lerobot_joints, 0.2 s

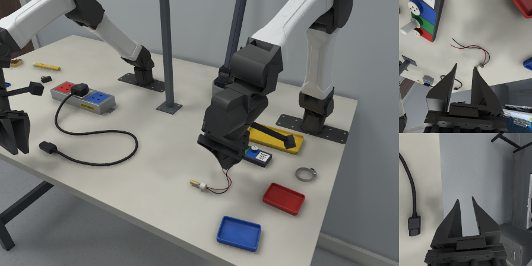R joints -6 43 65 46 59 73, 597 -233 94, 43 48 -77, 82 16 55, 28. L joints 14 16 99 60 62 -55, 375 171 64, -4 -47 -88, 94 28 -19, 36. Camera 905 382 550, -71 -38 -59, -48 88 0
{"right_j1.pos": -6.2, "right_j2.pos": 43.1, "right_j3.pos": 65.2, "right_j4.pos": 45.8, "right_j5.pos": 58.8, "right_j6.pos": 73.3, "right_grip.pos": 37, "left_j1.pos": 14.4, "left_j2.pos": 16.4, "left_j3.pos": 99.0, "left_j4.pos": 59.7, "left_j5.pos": 62.4, "left_j6.pos": -55.4, "left_grip.pos": 48}

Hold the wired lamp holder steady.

{"right_j1.pos": -2.7, "right_j2.pos": 44.7, "right_j3.pos": 62.8, "right_j4.pos": 45.1, "right_j5.pos": 60.2, "right_j6.pos": 73.7, "right_grip.pos": 37, "left_j1.pos": 16.7, "left_j2.pos": 17.8, "left_j3.pos": 97.5, "left_j4.pos": 60.6, "left_j5.pos": 65.3, "left_j6.pos": -63.9, "left_grip.pos": 48}
